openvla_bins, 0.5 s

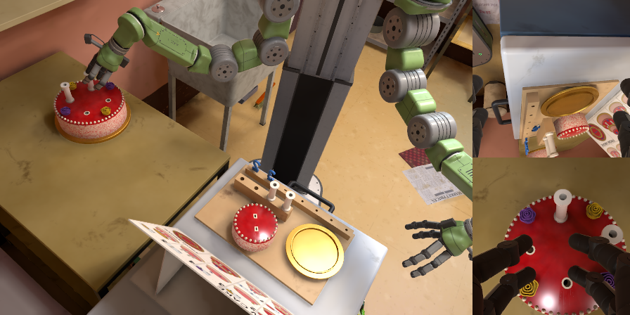R -464 -256 1185, -69 50 53, -7 -77 63, 34, tips 18 -25 146, 18 25 147, -18 25 147, -18 -24 147. L 479 248 996, -66 44 62, -40 49 -77, 126, tips 19 74 146, 18 -74 146, -18 -74 146, -18 74 146. Base. Camera 990, 10 -63 -77

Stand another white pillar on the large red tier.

193 189 85 133 101 95 68 128 128 128 128 128 128 128 128 128 128 128 128 128 128 128 128 128 128 255 128 128 128 128 128 128 128 128 128 128 128 128 128 128 128
